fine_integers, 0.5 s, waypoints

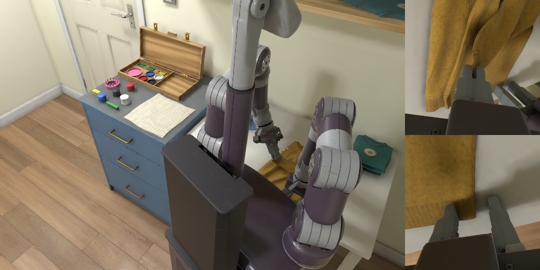R 289 -18 778, 0 0 -100, 17 -99 0, 40. L 363 156 839, 9 -50 -86, 15 -85 50, 3. Base. Camera -410 -323 1751, 46 57 -68, 78 -63 0
28908,-1840,77808,31257,2667,-80,4043,36344,15635,83894,26047,2278,671,296,0,0,0

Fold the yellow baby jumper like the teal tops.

28867,-1634,77058,31254,2664,-52,3235,36360,15626,83886,26027,2276,663,128,-2,-3,0
